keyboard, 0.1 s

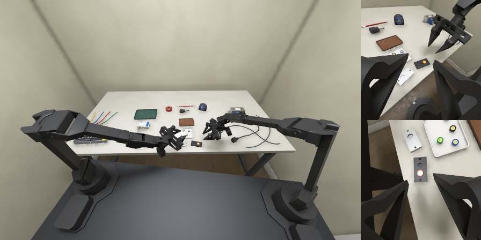R 161 620 497, -53 85 3, 3 -1 100, 45. L 9 526 436, 64 47 61, 67 5 -74, 45. Camera 1511, 0 69 72, 100 0 0

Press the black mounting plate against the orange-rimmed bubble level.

R> d1 r1 x1
